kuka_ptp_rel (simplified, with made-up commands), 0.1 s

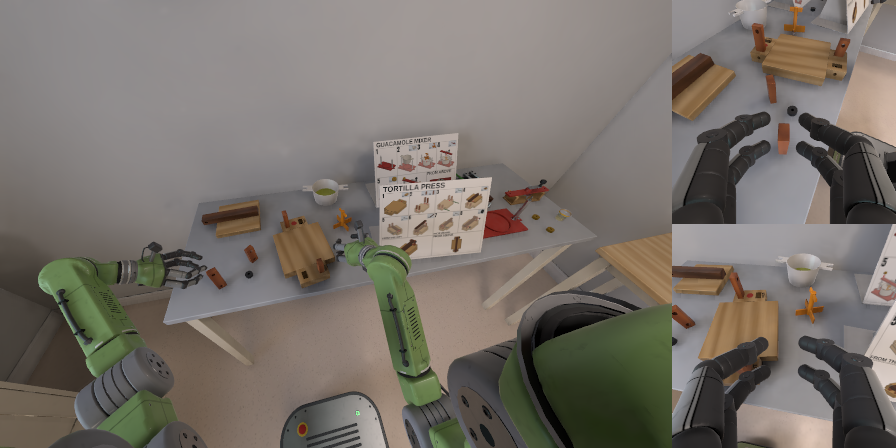R joints -3 -28 38 116 32 -90 111, 529 -149 179, 77 14 -62, 17 -99 0, 32, tips 18 -24 146, 18 24 146, -18 24 146, -18 -24 147. L joints 37 8 56 38 101 -134 52, 566 322 148, 34 -69 -64, -90 -44 0, 30, tips 18 23 146, 18 -23 147, -18 -23 147, -18 22 147. Torso joints 755. Base. Camera 110 -16 751, 66 -15 -74, -22 -98 0

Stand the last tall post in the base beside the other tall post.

R: GRIP(32.3)
L: PTP_REL {A1 -0.51, A2 -0.36, A3 -0.74, A4 0.84, A5 -1.30, A6 1.21, A7 -0.99}
L: GRIP(29.9)
